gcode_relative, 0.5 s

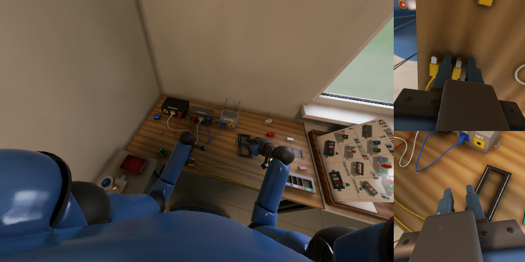R 519 -200 157, 61 43 -67, 57 -82 0, 25. L 442 112 15, 0 0 -100, 100 -7 0, 27. Base. Camera 102 11 789, 58 9 -81, 15 -99 0

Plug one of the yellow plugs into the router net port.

T2 G91 G1 X-0.1 Y0.2 Z-0.6 A0.0 B0.0 C0.0 S0.2
